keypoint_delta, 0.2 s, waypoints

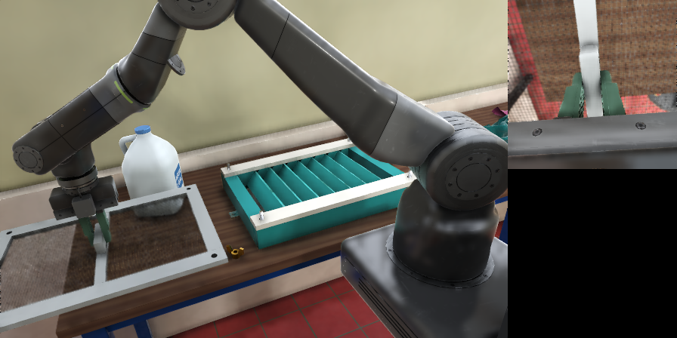R -355 420 580, 0 100 0, 94 0 33, 17. Base. Camera 533, -4 45 89, 100 9 0

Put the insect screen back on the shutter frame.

R532480511516500506485500495 B500500500
